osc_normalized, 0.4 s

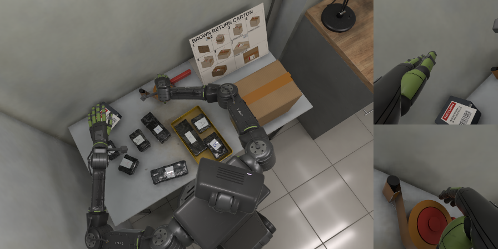R 639 -192 75, 1 1 -100, 90 -44 0, 96, tips 15 -21 118, 21 115 119, 4 116 120, -12 116 116, -28 113 96. L 611 134 236, 40 -23 -89, -77 44 -46, 30, tips 56 -104 74, 26 -144 97, 4 -153 102, -18 -145 97, -40 -123 85. Base. Camera 39 53 1482, 25 -15 -96, -67 -74 -6

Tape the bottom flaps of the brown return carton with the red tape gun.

[0.005, 0.001, -0.209, -0.005, 0.002, 0.014, -1.00, 0.000, 0.000, 0.000, 0.000, 0.000, 0.000, 0.000, 0.000, 0.000, 0.000, 0.000, 0.000, 0.000, 0.000, 0.000, 0.000, 0.000, 0.000, 0.000, 0.000, 0.000, 0.38, 0.000, 0.000, 0.000, 0.000, 0.000, 0.000, 0.000, 0.000, 0.000, 0.000, 0.000, 0.000, 0.000, 0.000, 0.000, 0.000, 0.000, 0.000]
